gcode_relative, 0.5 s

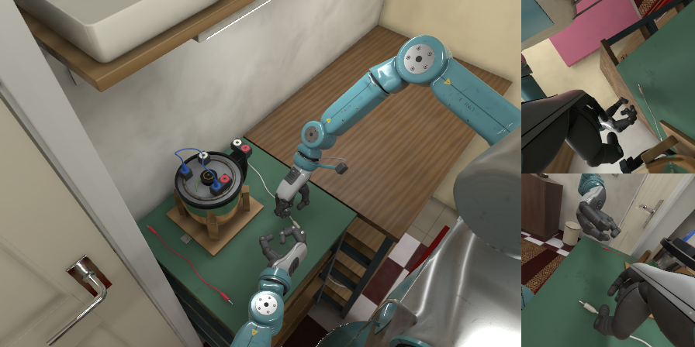R 459 -48 48, -24 6 -97, 26 96 0, 11, tips 18 29 107, 17 65 108, 7 44 74. L 433 54 125, 88 -42 -24, 43 90 0, 14, tips 17 -27 106, 17 -67 108, 7 -44 74. Base. Camera 180 386 911, 40 -44 -80, -73 -68 0

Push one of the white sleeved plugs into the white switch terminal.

T1 G91 G1 X-10.7 Y2.9 Z-41.0
T2 G91 G1 X0.0 Y0.0 Z0.0 A0.0 B0.0 C0.0 S13.5
